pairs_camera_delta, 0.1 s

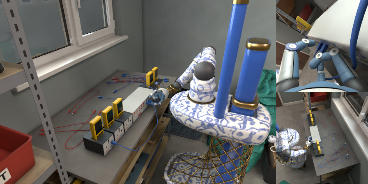R 88 57 1356, -83 39 -40, 4 76 65, 35, tips 0 -29 143, -18 -11 96, -25 9 146. Base. Camera 1501, -4 -88 -47

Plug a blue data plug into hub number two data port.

position x=+1 y=+0 z=+0 rotation rx=+0.0 ry=+0.0 rz=-0.1 grip=+2 thumb thumb_x=+0 thumb_y=-12 thumb_z=+0 index index_x=+0 index_y=+0 index_z=+0 middle middle_x=+9 middle_y=-1 middle_z=+1
